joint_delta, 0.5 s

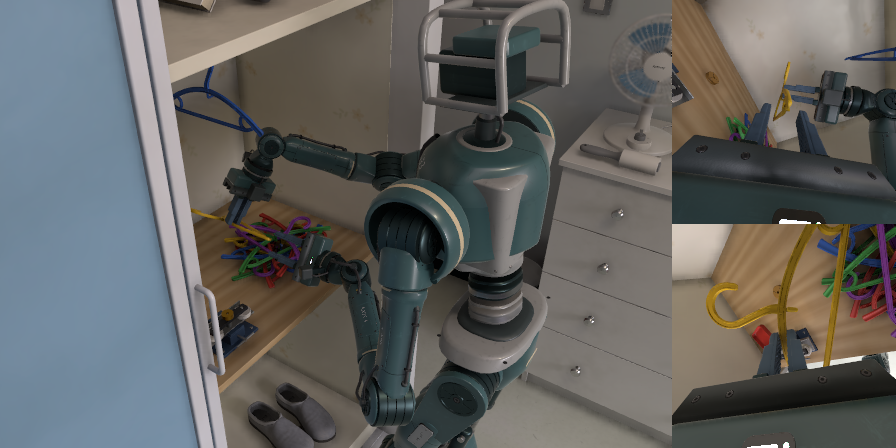R joints 60 -11 -40 61 40 -83 68, 581 123 216, 25 44 -86, -32 -80 -50, 10. L joints -10 23 -39 127 -67 -49 -53, 434 136 208, 100 3 3, 0 -58 82, 36. Torso joints 459. Base. Camera -388 1065 1084, 48 -68 -55, -82 -57 -1

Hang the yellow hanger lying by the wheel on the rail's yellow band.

R500500500500500500500490 L587494522460624508427500 B500500500
